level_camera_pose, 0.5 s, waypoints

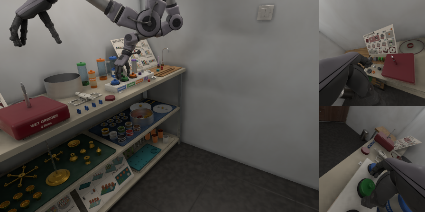R -247 363 1256, 0 100 0, -57 0 -82, 67, tips 15 6 124, 24 87 125, 5 88 125, -11 40 65, -27 38 59. L -407 68 690, 0 100 0, 98 0 18, 96, tips 15 12 123, 26 -105 124, 5 -106 125, -16 -106 122, -40 -102 103. Base. Camera 1252, -1 42 91, 100 3 0
R438591564500600500443500418067t500500500i500500500m500500500r500500500l500500500 L398517423500600500598500518096t500500500i500500500m500500500r500500500l500500500 B500500500

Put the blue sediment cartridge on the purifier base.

R437585566500600500438500422068t500499500i500501500m500501500r500501502
